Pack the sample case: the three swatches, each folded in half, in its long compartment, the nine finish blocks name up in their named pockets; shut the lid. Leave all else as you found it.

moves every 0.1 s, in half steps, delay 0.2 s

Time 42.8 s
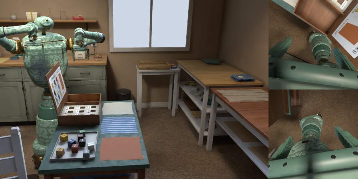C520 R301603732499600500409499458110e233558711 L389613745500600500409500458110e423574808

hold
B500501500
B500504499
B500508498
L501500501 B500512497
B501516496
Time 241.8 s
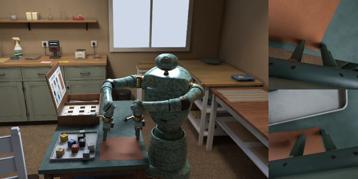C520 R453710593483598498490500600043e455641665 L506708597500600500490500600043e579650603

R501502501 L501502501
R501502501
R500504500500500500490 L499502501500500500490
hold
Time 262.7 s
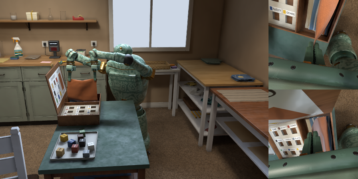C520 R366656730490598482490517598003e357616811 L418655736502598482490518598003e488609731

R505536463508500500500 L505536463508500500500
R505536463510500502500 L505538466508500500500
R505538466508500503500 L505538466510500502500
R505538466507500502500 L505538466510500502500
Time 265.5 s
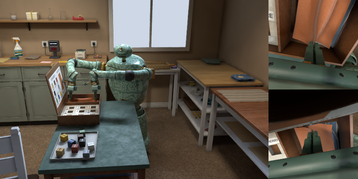C520 R366695726483599498491500600003e357630797 L419694730500600500490500600003e490637716

R499514528 L497514527
R499510520 L499508520
R499506511 L499504511501500501500
hold
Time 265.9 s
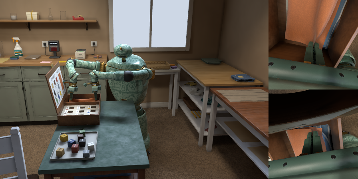C520 R366698732482598498490500600003e354631802 L418697736500600500490500600003e488639717

hold
hold
hold
R501498501500500500511 L501500501500500500511
R500500503500500500521 L503500503500500500521
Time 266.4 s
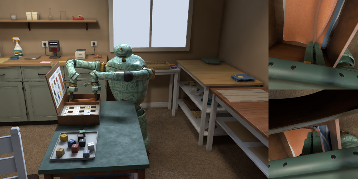C520 R366699733483598499490500600003e354632802 L418698737500600501490499600003e488639717

R500500506 L501500504
R500498506500500500506 L500498506500500500506
R501494504 L500494506
R501488501 L500488503
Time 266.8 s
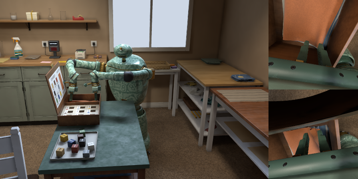C520 R365699733483598499490500600030e354632803 L418698737500600501490499600030e488639717

R501478501 L501478501
R501466501 L501466501
R503452503 L501452501
R506438503 L500440500
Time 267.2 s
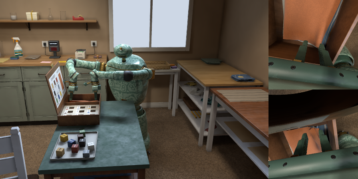C520 R365696734483598499491500600030e354630803 L418694738500600501490499600030e488636717

R510432499 L501432499
R512430495 L502430496
R513434494 L502436493
R513446494 L502448493
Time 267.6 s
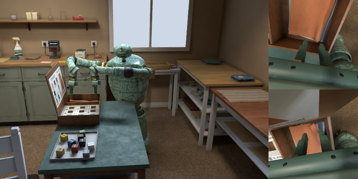C520 R366685734483598499491500600030e356625804 L418683737500600501490499600030e489630719

R510462496 L500462494
R507476496 L500474494
R504486499 L501488499
hold
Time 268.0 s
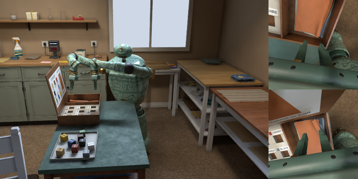C520 R369672732482598499491500600030e359618803 L418671736500600501490499600030e489622721

L501498501
R500500500
hold
B498503495
B496508485
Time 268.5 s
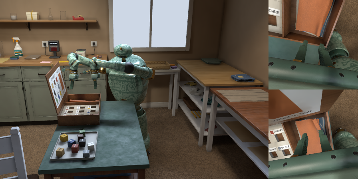C520 R369671732482598499491499600030e359618803 L419670735500600501490499600030e490622721

B493514475
B489520465
B486526455
B485531447
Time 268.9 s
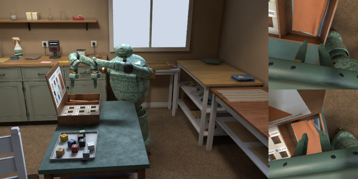C520 R368672741483598500498499600030e364618813 L418670741500600501497499600030e488622722

B483535439
B481538433
B479542428
B479544425
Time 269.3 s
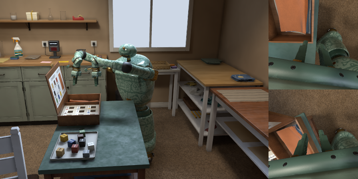C520 R370672766483598503516499599030e379618837 L419670757500600501516499599030e484622725

B478546422
B478547420
B478546421
B479544424
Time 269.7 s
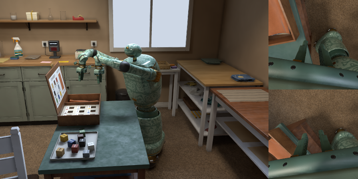C520 R380672796484598507539499592030e404618863 L425670776500600501538499592030e481622730

B480542428
B481539432
B483535440
B484532446
